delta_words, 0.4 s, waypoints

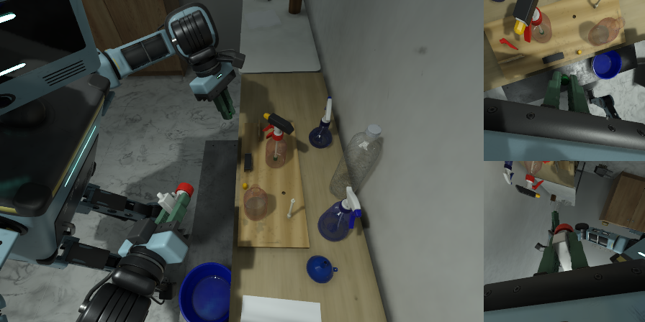R -143 436 221, 20 26 94, -87 49 5, 17. L -58 464 496, 29 94 -18, -52 -1 -85, 13. Base. Camera 720, -4 81 58, 100 5 0

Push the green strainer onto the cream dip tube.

R right 0 tipaway 0 close 16 L close 13 B500500500
